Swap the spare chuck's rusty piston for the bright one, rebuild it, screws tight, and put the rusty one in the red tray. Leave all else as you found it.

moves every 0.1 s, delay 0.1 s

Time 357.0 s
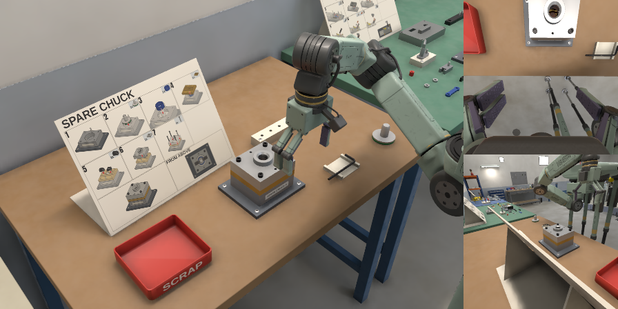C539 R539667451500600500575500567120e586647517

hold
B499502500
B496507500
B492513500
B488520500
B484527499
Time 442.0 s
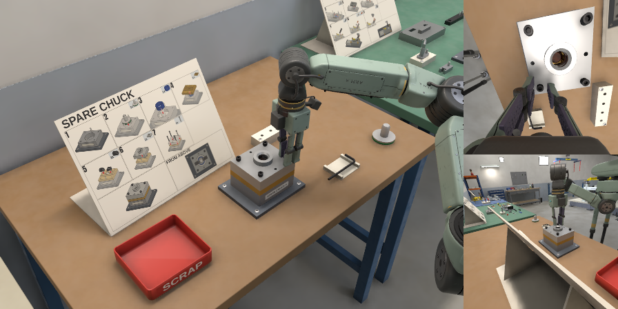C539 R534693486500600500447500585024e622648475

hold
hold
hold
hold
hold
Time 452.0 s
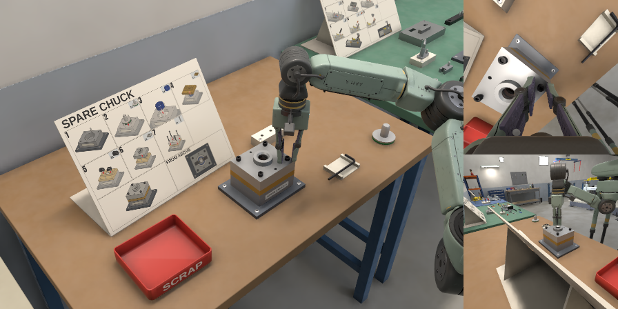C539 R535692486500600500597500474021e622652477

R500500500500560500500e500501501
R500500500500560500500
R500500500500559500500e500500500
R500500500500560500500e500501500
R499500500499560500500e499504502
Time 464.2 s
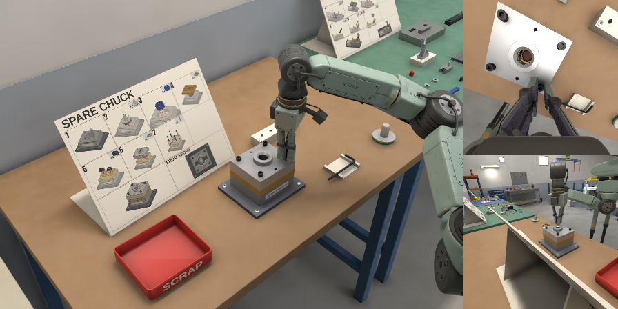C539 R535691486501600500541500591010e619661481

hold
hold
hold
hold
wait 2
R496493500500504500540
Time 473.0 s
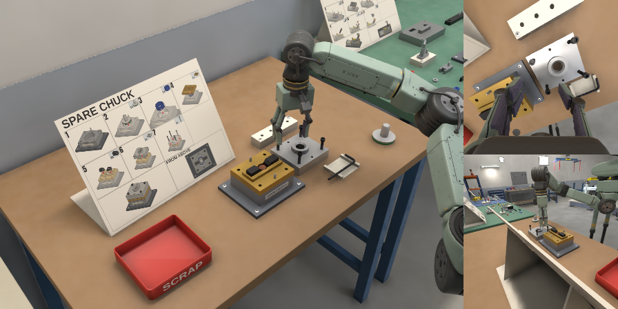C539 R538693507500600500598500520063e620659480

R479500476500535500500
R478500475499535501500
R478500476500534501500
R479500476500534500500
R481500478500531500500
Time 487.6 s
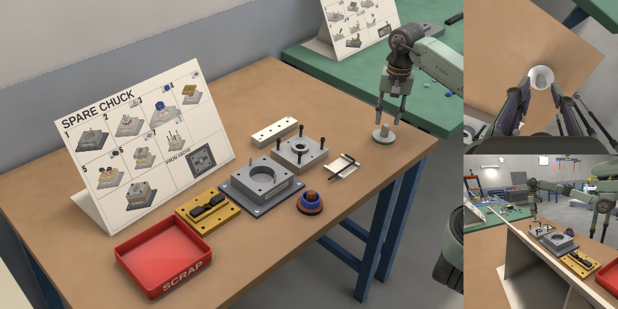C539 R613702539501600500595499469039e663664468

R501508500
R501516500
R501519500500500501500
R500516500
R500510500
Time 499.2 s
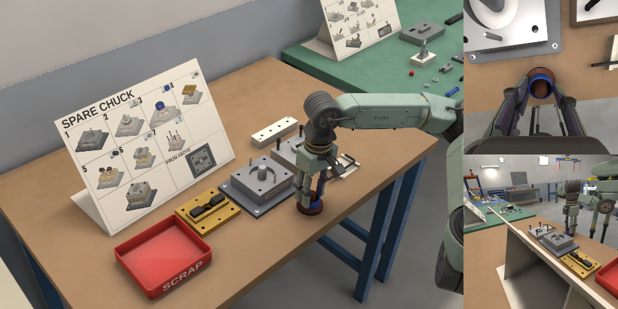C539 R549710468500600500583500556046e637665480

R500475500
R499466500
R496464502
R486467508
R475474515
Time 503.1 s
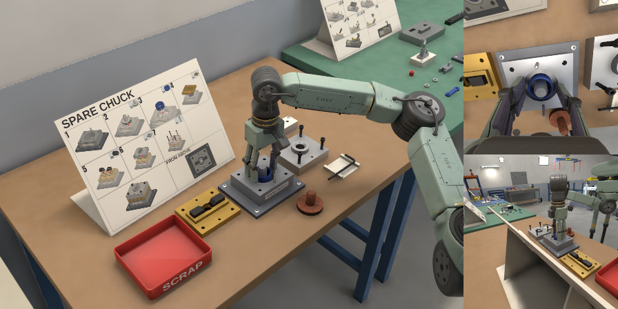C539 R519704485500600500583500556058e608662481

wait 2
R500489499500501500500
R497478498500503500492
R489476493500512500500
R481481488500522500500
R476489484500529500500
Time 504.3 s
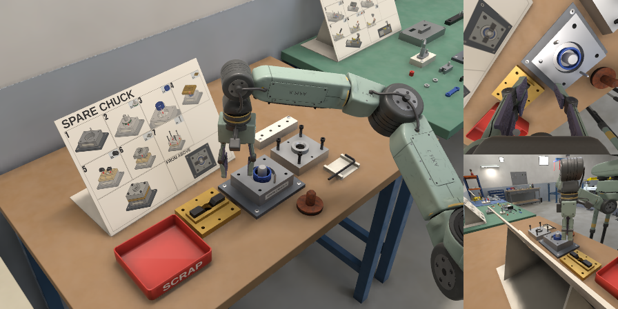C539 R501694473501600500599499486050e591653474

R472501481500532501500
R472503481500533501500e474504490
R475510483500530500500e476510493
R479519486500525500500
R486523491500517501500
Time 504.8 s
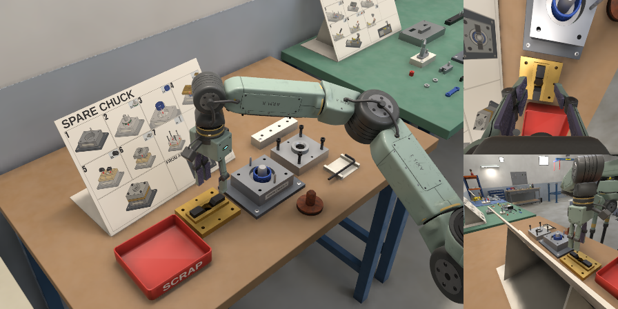C539 R487697463501600499575499433050e576653468

R494521495500508501500
R499512499
R500504500
R500500500
hold
R500501500
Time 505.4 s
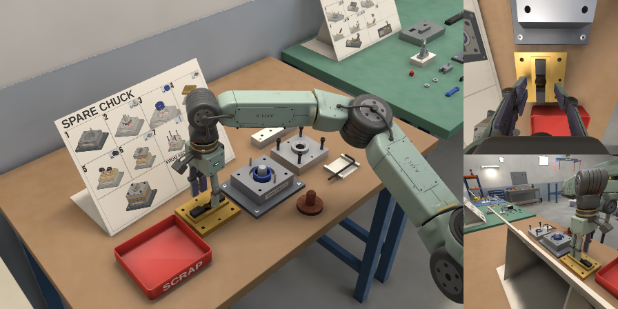C539 R484704461500600499566499425050e574656468

R500508500
R500517500501499500500
R500520500
R501518500
R500510500
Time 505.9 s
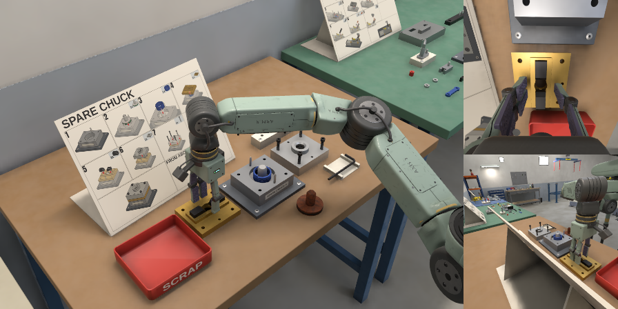C539 R484710461500600500567500426050e574658470

R500503500
hold
R500500500500500500460
R500500500500500500460
R500500500500500500460
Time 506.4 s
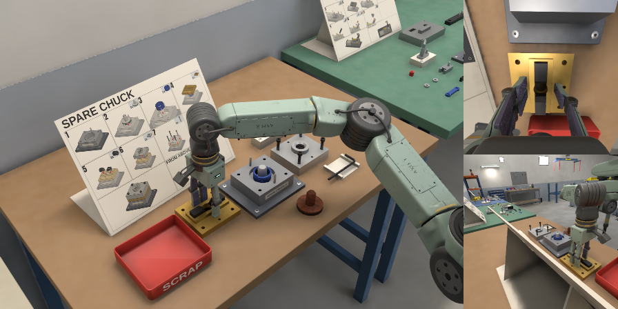C539 R484713461500600500567500426049e574660470

R500500500500500500460
R500500500500500500460
hold
hold
hold
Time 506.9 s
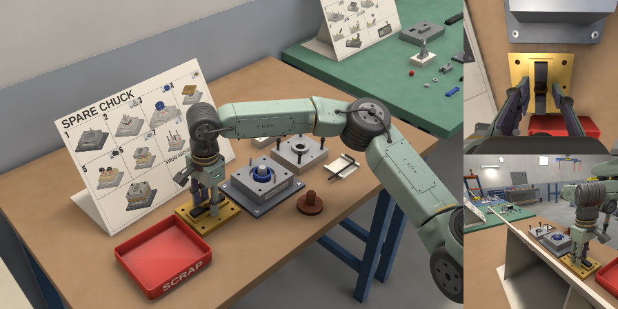C539 R484713461500600500567500426040e574660470

hold
hold
R500489500
R500477500
R500465499
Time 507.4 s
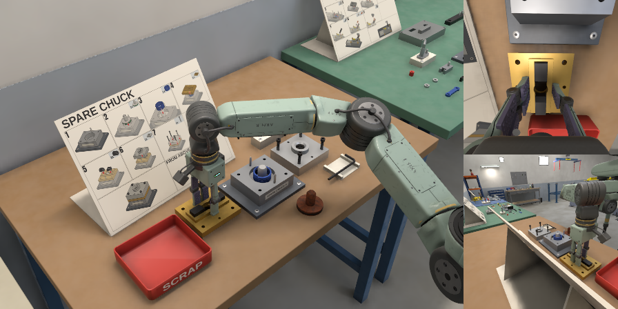C539 R484711462500600500567500426039e574659470

R501457499
R503457502
R507461505
R517469512
R527475519
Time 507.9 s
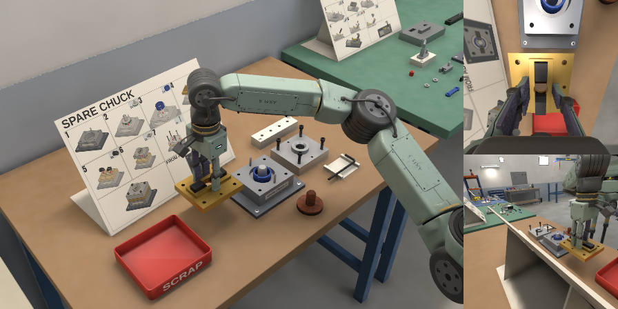C539 R487691463500600500567500426039e574651466

R536486524
R540494526
R542497529
R541497528
R538500526
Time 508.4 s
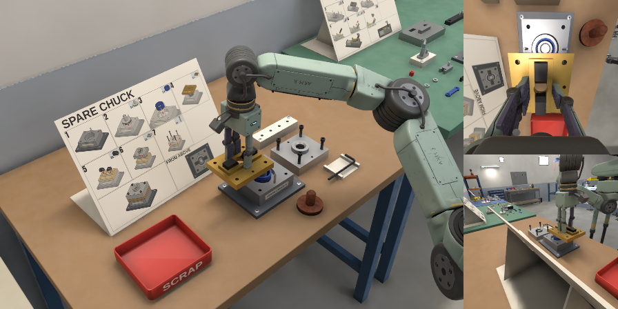C539 R507687477500600500567501426039e592648472

R534503523
R523509515
R509512506
R502508502
R500501500
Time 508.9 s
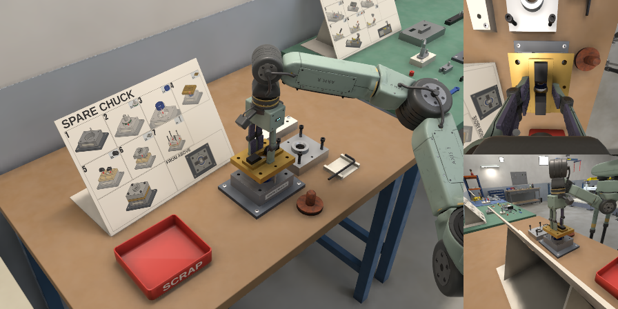C539 R519692485500600500567500426039e607651476

hold
hold
R500498499
R501499499500501500500
R501501499
R500503499
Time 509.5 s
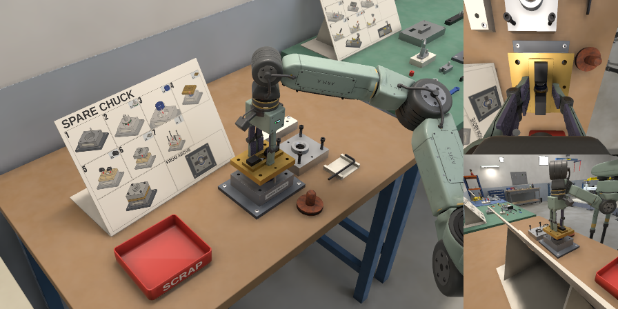C539 R519692485500600500566500425039e607651477

R500503500
R500503500
R501503500
R501503500
R500503500
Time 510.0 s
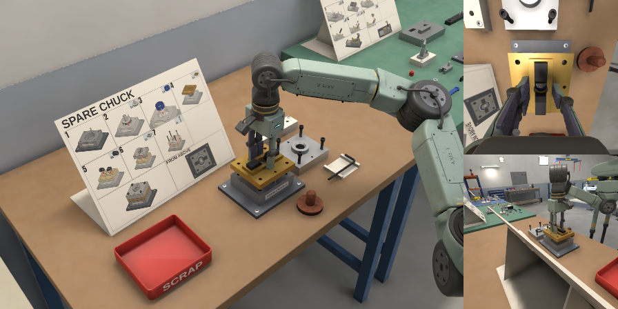C539 R519696485500600500566500425039e607652477

R500503500
R500502499
R501502499
R501503500
R500503500
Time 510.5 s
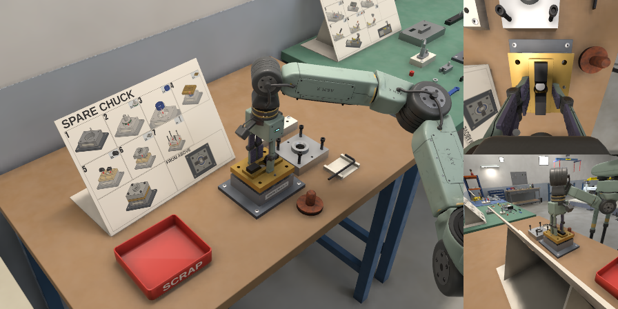C539 R519699485500600500566500425039e608654478

R500503499
R500503499
R500502500
R500501500
R500498500
hold
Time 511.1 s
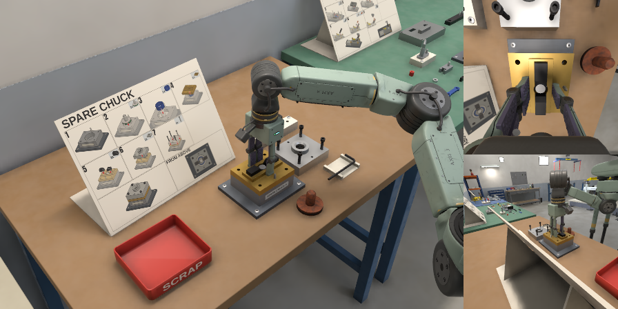C539 R519701485500600500566500425039e608655478

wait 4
R500498500500500500510
R500500500
hold
hold
hold
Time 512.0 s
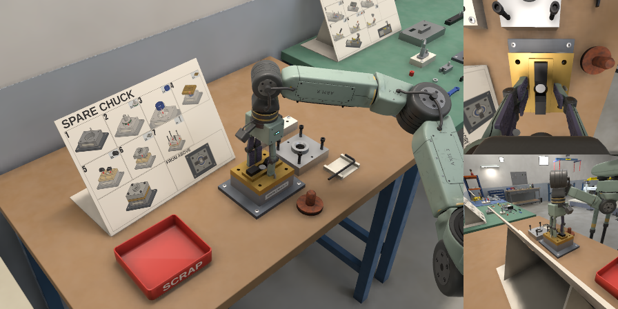C539 R519700485500600501566500425050e608655478

hold
R502490501500498500500
R504480503500495500518
R510480510500485500500
R516486518499474500500
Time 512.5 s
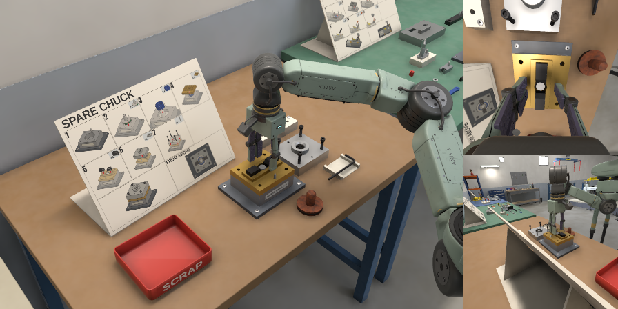C539 R520695486500600501571500430052e608653478

R520494523499469500500
R521498524500467500500
R521500524501466500500
R521501524500466500500
R521501524500467499500
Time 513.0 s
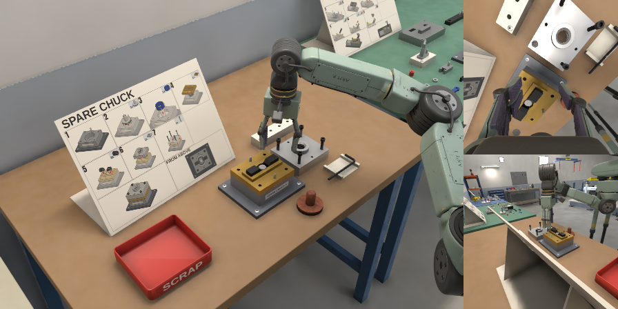C539 R531693499499600500598501482068e615658480

R521500525500466499500
R521500523500466500500
R522501524501466500500e515496498
R521503524501466500500e514494497
R519505522500469500500
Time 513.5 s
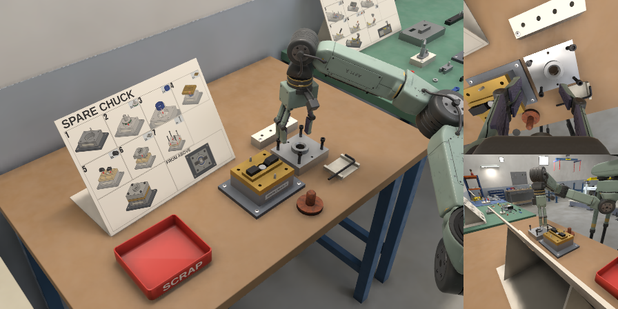C539 R543693512500600500590500543068e622661481

R513513515500478500500
R507517508500488500500
R503510503
R501503500
hold
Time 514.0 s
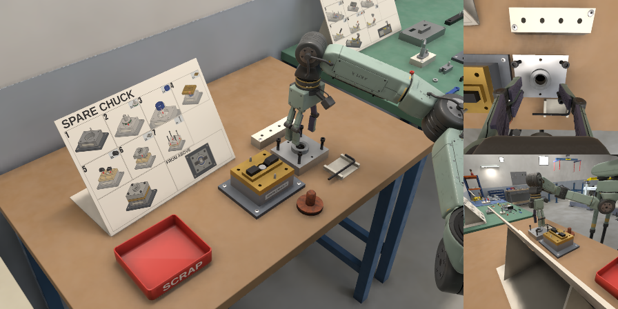C539 R548699517500600499574501567068e626664482

hold
R499508500501500500500
R499515501
R500518501
R500517501
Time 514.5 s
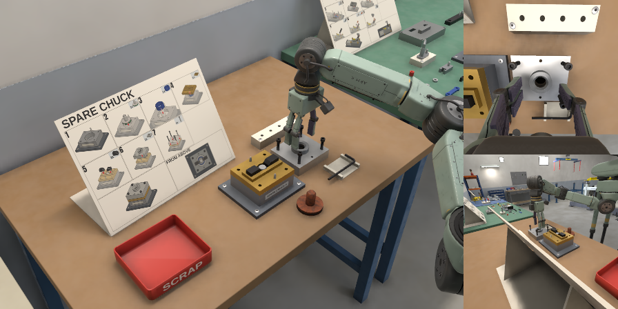C539 R548703517500600500574500567068e627666482

R500516500
R500515500
R500508500
R500502500
hold
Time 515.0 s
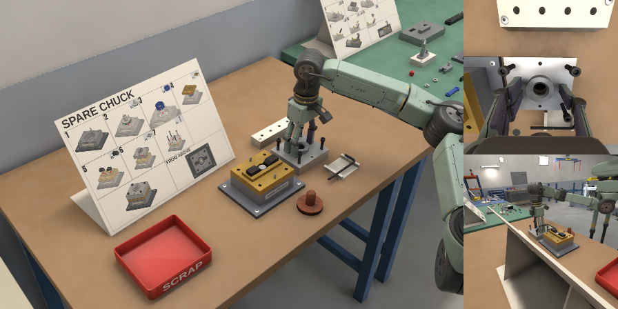C539 R548709518500600500574500567068e628670483

R500500500500500500460
R500500500500500500460
R500500500500500500460
R500500500500500500460
R500500500500500500460
R500500500500500499490
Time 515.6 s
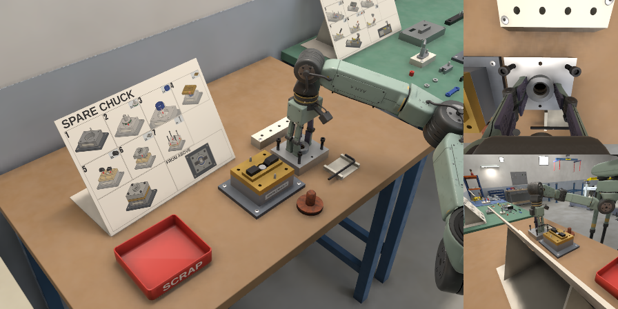C539 R548709518500600500574500567048e629670483

R500500500500500499490
R500500500500500500490
hold
hold
hold
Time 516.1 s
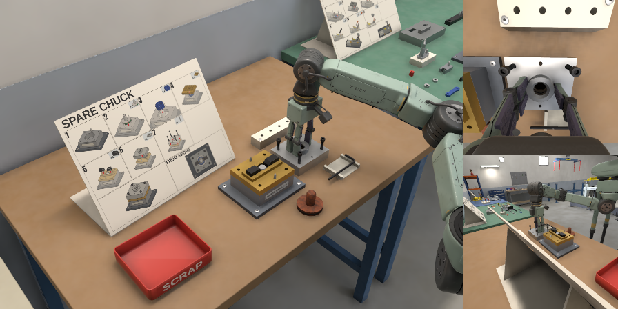C539 R548709518500600500574500567048e628669483

hold
R500488500
R500475500
R500462499
R500455499
R499453500
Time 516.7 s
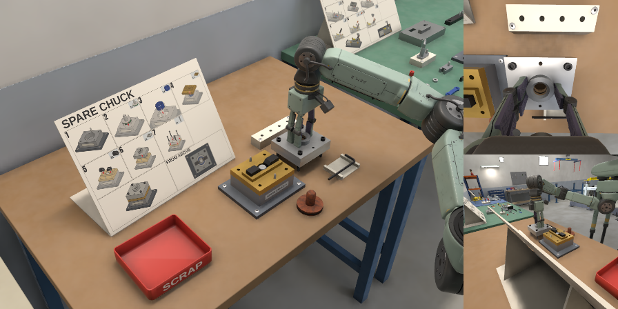C539 R548699518500600500574500567048e627665482

R499455498
R496458495
R491461489
R482467479
R474474470
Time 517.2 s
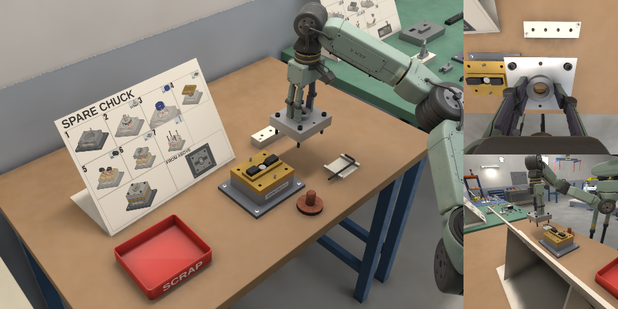C539 R545677514500600500574500567048e620654479

R469486464
R466494461
R464497459500500500500
R465498459
R473505467
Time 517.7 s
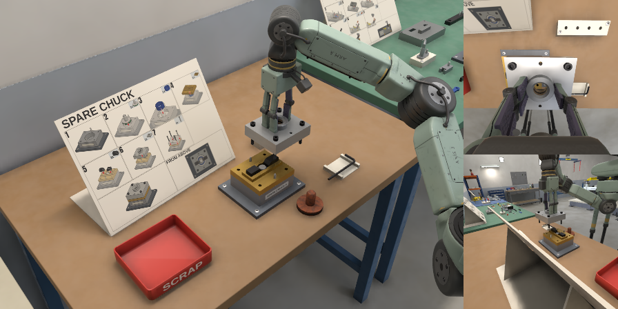C539 R527673494500600500575499567048e608650476

R480512476
R489519488
R496520496
R500511500
R501501500
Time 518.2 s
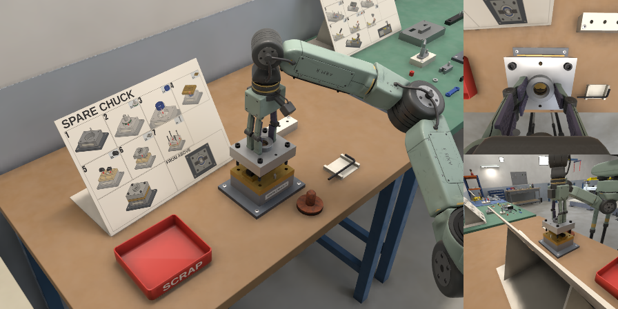C539 R519683485500600500574500567048e603652477

hold
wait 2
R501499499
R501501499
R501502500
R500502500
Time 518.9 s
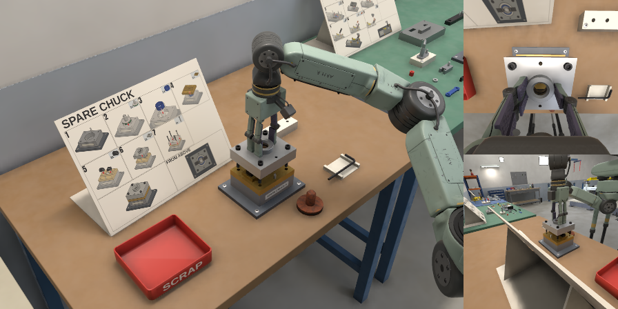C539 R519684485500600500575500567048e604654478

R500502499
R501501499
R501501500
R500502500
R500502500
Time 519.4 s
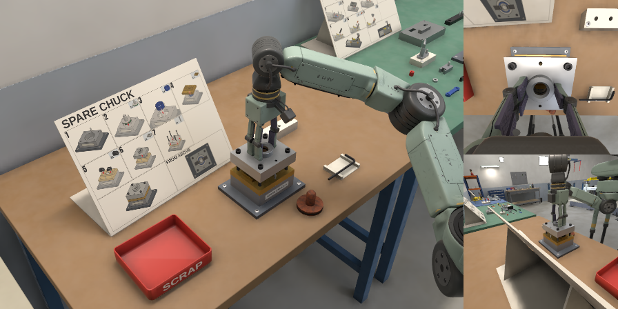C539 R519686485500600500575500567048e604655478

R501502500
R501501500e502500500
R500501499e502498499
R500501499
R501502500
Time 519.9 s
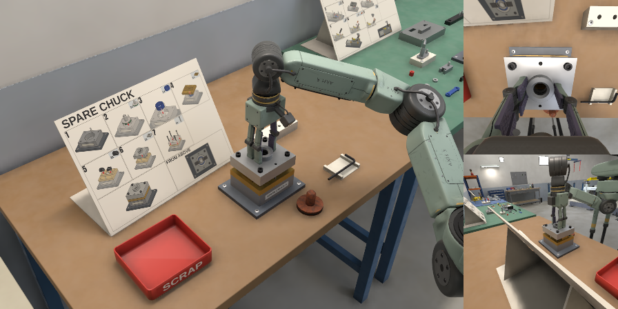C539 R519689485500600500574500567048e605656479

R501502500
R500502500
R500501499
R500501499
R500501500
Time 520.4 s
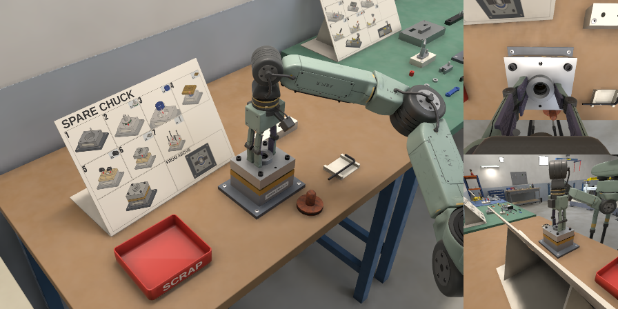C539 R519692485500600500574500567048e606657479

R501502500
R501501500
hold
hold
R500497500500500500500
hold
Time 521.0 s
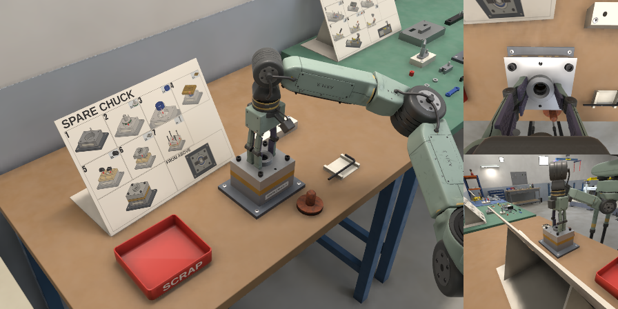C539 R519693485500600500574500567048e606657479

hold
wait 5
R500499500500500500511
hold
hold
hold
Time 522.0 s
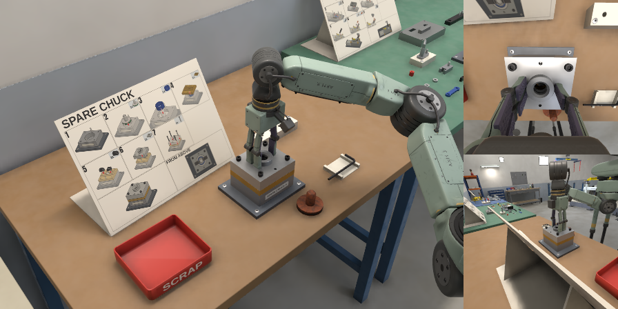C539 R519693485500600500574500567055e606657479

hold
hold
R500494499
R500488497500497500465
R499488489500488500500
R498493481500478500500
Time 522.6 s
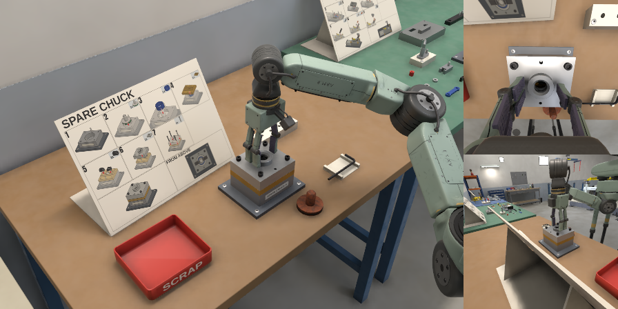C539 R519690485500600500573500568058e605656479

R497497476500472499500
R496500475500471499500
R496503477500473500500
R497506481500478500500
R499510488499487500500
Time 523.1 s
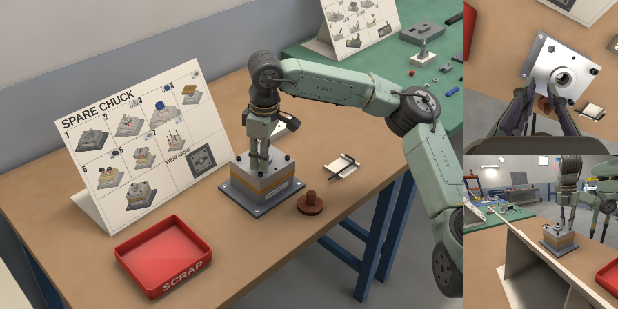C539 R518689473500600501534499594024e602658479

R500512496
R500509500500499500500
hold
hold
hold
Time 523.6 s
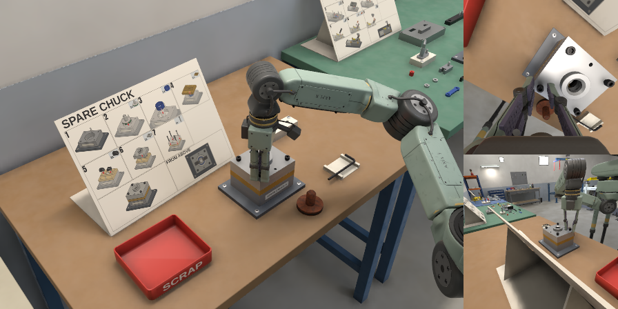C539 R517693470500600500522500597024e602661480

R500500500500500500476
hold
hold
hold
hold
hold
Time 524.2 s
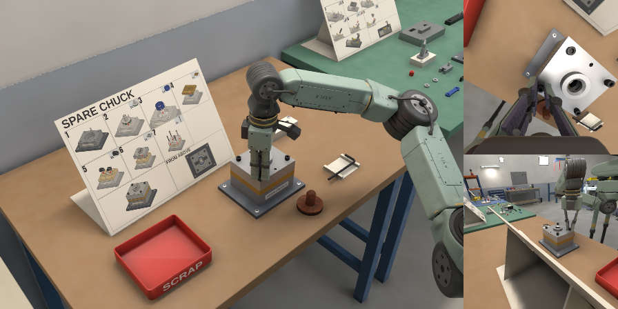C539 R517693470500600500522500597011e602661480

hold
hold
R500499500499514500500
R500497500499537500500
R500496500500553500500
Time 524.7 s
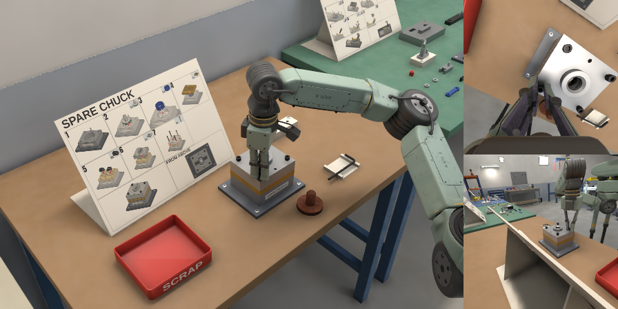C539 R517693470500600500538500593010e602660480

R500496500500559500500e506479492
R500496499500561500500e506478491
R500496499500560500500e504483493
R500496499501559500500e501493497
R500496499501560500500e499500500
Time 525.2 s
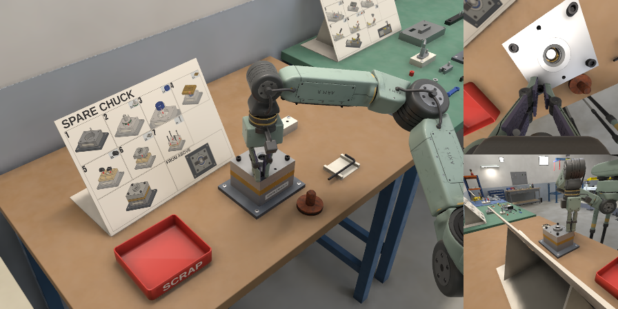C539 R517693470500600499600500509010e605651477

R500496500500560500500e500498499
R500496500500559500500e500498499
R500496500500560500500e500497498
R500496500500559500500e499501500
R500496500501561500500e499496498
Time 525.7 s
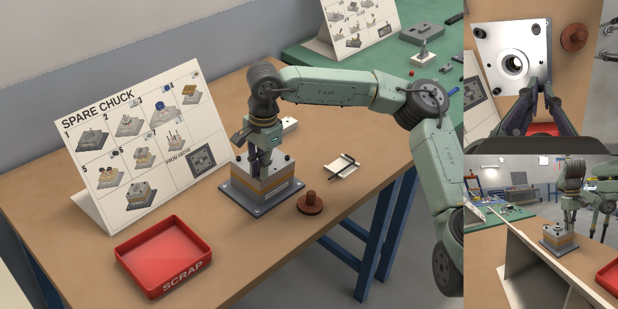C539 R517693470500600499552499415010e605651476

R500496500501561500500e498499500
R500496500500561500500e499498499
R500496500500559500500e498500500
R500496500500560499500e499497498
R500496500500560499500e498498499
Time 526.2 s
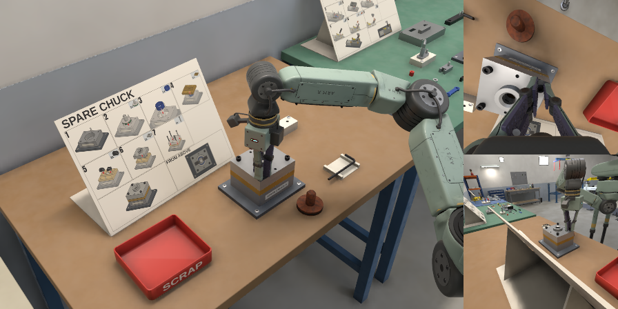C539 R517693470500600499446499416010e605651477

R500496500501560499500e498500500
R500496500501559500500e499499499
R500496500500559500500e499498499
R500496500500559500500e499496498
R500496500500546500511e500494497
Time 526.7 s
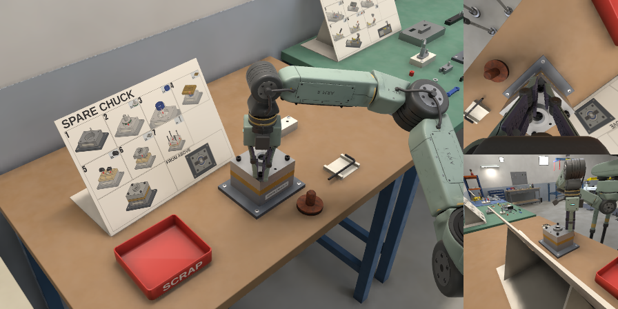C539 R517693470500600499401500512010e605651477

R500496500500523500500
R500498500500506499500
hold
R500501500500486500500
R500500499500462500500
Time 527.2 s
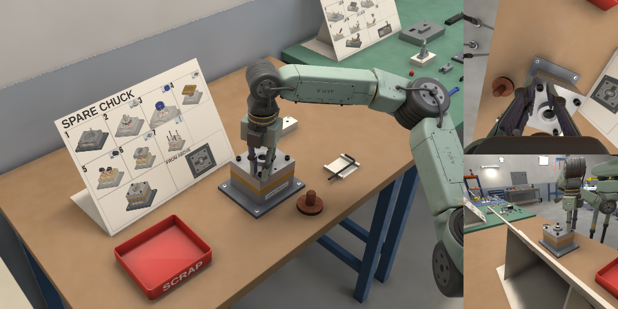C539 R517692470500600499409501541021e605650476

R500500499500446500500
R500501500500442500500
R501501500500440500500
R501500500500440500500
R500500500500441500500e498506502
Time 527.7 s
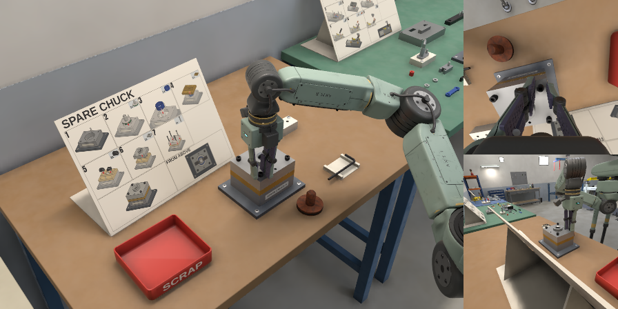C539 R517692470500600500417500444021e603657479

R500500499500441500500
R500499500500441500500e501499500
R500500500500441500500e501499500
R501500500500440500500e501499500
R500500500499441500500e501500500
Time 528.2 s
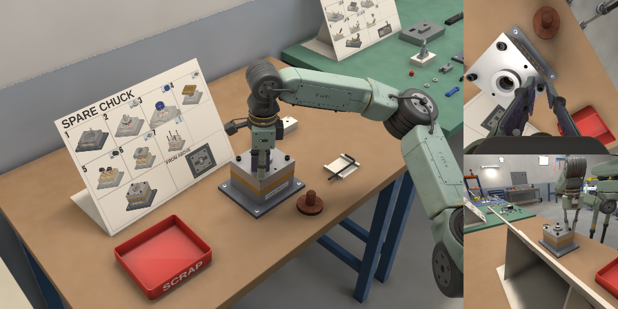C539 R517692470500600500513500401021e602659480

R500500500499439500500e500503501
R500500500500440500500e501500500
R500500500500440501500e501499500
R500500501500441500500e502497499
R500500501500439500500
